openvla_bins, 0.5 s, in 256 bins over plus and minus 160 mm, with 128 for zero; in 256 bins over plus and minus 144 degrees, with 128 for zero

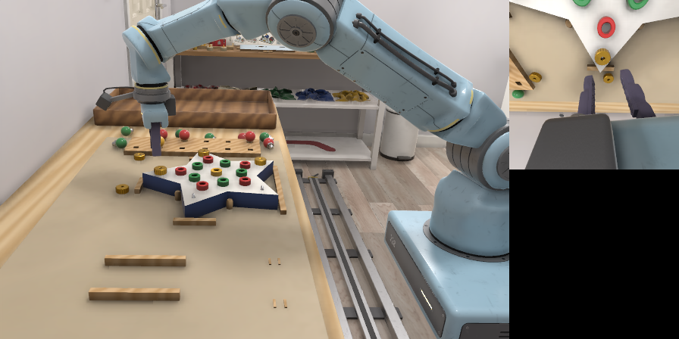R -200 -53 930, -3 92 39, 27 38 -88, 34. Base. Camera 1181, 3 -92 -38

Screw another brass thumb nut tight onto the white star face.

74 166 123 129 106 119 122 128 128 128
